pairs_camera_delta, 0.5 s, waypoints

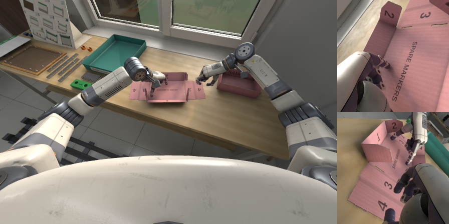R 192 -148 634, -18 49 85, -98 -8 -16, 17, tips 17 25 106, 17 69 107, 6 44 74, -10 40 66, -21 39 60. L -51 -133 660, 0 49 87, -67 65 -37, 75, tips 15 15 122, 15 -107 123, 6 -43 75, -10 -40 66, -22 -39 59. Base. Head 0 60. Camera 516, 0 -50 -87

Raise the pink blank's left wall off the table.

R: position x=+4 y=+1 z=+6 rotation rx=-0.1 ry=+0.0 rz=+0.0 thumb thumb_x=+0 thumb_y=+0 thumb_z=+0 index index_x=+0 index_y=-1 index_z=+0 middle middle_x=+0 middle_y=+0 middle_z=+1 ring ring_x=+0 ring_y=+0 ring_z=+0 little little_x=+0 little_y=+0 little_z=+0 | L: position x=-1 y=+10 z=+14 rotation rx=-0.4 ry=+0.0 rz=+0.0 grip=-15 thumb thumb_x=+3 thumb_y=-7 thumb_z=+2 index index_x=+2 index_y=+12 index_z=+4 middle middle_x=+0 middle_y=+0 middle_z=+0 ring ring_x=+0 ring_y=+0 ring_z=+1 little little_x=+0 little_y=+0 little_z=+1
